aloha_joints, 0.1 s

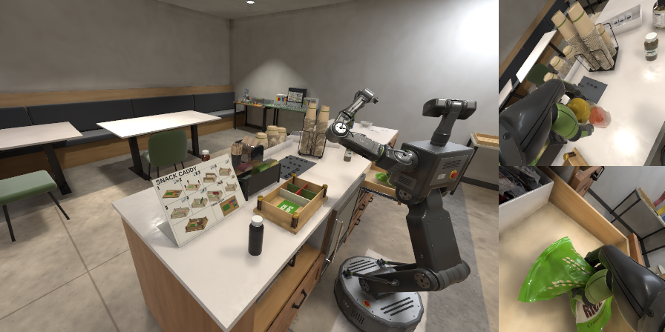R joints 70 50 -110 61 48 -51 104, 542 -510 48, 1 0 -100, 48 -88 0, 30, tips 17 22 124, 21 67 125, 4 67 124, -13 66 122, -28 67 109. L joints 120 52 -70 109 90 -105 56, 420 218 582, 0 1 -100, -100 0 0, 45, tips 14 -15 124, 24 -76 126, 7 -75 125, -10 -43 56, -22 -42 51. Torso joints 444. Base. Camera -606 1212 888, 85 -30 -43, -32 -95 4
[2.095, 0.906, -1.222, 1.906, 1.572, -1.839, 0.983, 0.47, 0.014, -0.015, 0.124, 0.024, -0.076, 0.126, 0.007, -0.075, 0.125, -0.010, -0.043, 0.056, -0.022, -0.042, 0.051, 1.220, 0.874, -1.924, 1.064, 0.838, -0.890, 1.809, 0.31, 0.017, 0.022, 0.124, 0.021, 0.067, 0.125, 0.004, 0.067, 0.124, -0.013, 0.066, 0.122, -0.028, 0.067, 0.109, 0.444, 0.000, 0.000, 0.000]

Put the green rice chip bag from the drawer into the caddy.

[2.096, 0.907, -1.221, 1.907, 1.573, -1.840, 0.983, 0.32, 0.016, -0.046, 0.117, 0.022, -0.060, 0.123, 0.006, -0.062, 0.121, -0.011, -0.042, 0.056, -0.021, -0.041, 0.052, 1.296, 0.946, -1.900, 1.182, 0.843, -0.976, 1.771, 0.19, 0.015, 0.025, 0.124, 0.021, 0.063, 0.125, 0.004, 0.064, 0.124, -0.013, 0.061, 0.122, -0.027, 0.063, 0.109, 0.444, 0.000, 0.000, 0.000]
